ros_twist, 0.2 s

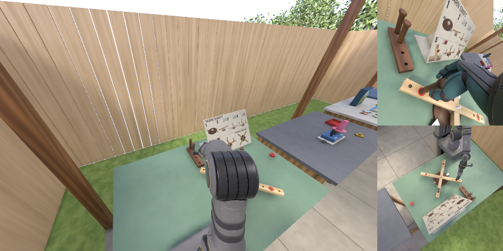R 418 -218 137, 0 0 -100, 50 -87 0, 33, tips 13 17 104, 18 62 106, 3 62 105. Base. Camera 20 120 727, 75 -36 -55, -44 -90 0

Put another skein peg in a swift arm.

twist: {linear: {x: -0.004, y: -0.003, z: 0.064}, angular: {x: 0.00, y: 0.00, z: 0.00}}
gripper: {position: 0.045}
thumb: {thumb_x: -0.001, thumb_y: -0.039, thumb_z: 0.000}
index: {index_x: 0.000, index_y: 0.035, index_z: -0.005}
middle: {middle_x: 0.000, middle_y: 0.037, middle_z: -0.001}
cmd_vel: {linear: {x: 0.000, y: 0.000}, angular: {z: 0.00}}
